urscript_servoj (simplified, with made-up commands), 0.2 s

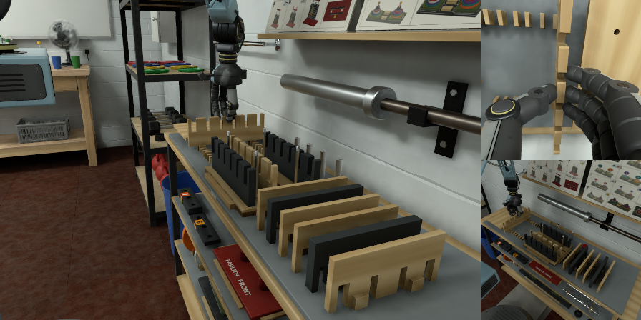R joints -11 49 18 98 -20 33 -44, 703 289 134, 1 6 -100, 10 99 6, 6, tips 0 -16 175, 30 13 178, 0 13 177, -30 13 178. Torso joints 585. Camera 180 -798 389, 44 83 -33, 89 -46 1
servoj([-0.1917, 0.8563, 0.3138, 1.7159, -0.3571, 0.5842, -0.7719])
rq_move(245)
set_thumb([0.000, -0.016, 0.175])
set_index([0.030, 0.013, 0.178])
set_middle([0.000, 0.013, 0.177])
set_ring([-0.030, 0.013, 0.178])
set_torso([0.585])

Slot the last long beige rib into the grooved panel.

servoj([-0.1682, 0.7826, 0.3466, 1.7207, -0.3337, 0.6573, -0.7882])
rq_move(255)
set_thumb([0.000, 0.012, 0.160])
set_index([0.030, -0.003, 0.171])
set_middle([0.000, 0.000, 0.172])
set_ring([-0.030, -0.004, 0.171])
